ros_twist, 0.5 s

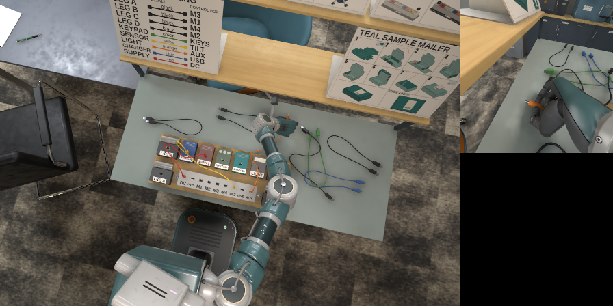R 707 -277 878, 48 -5 -88, -10 -99 0, 0, tips 17 36 106, 18 57 108, 7 45 62, -10 43 56, -22 42 50. Base. Camera 296 -117 2155, 16 4 -99, 23 -97 -1

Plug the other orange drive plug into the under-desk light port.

twist: {linear: {x: -0.132, y: 0.013, z: 0.131}, angular: {x: 0.07, y: 0.29, z: -0.40}}
gripper: {position: 0.001}
thumb: {thumb_x: 0.001, thumb_y: 0.007, thumb_z: -0.006}
index: {index_x: 0.002, index_y: -0.006, index_z: -0.006}
middle: {middle_x: 0.000, middle_y: 0.000, middle_z: 0.000}
ring: {ring_x: 0.000, ring_y: 0.000, ring_z: 0.000}
little: {little_x: 0.000, little_y: 0.000, little_z: 0.000}
cmd_vel: {linear: {x: 0.000, y: 0.000}, angular: {z: 0.000}}
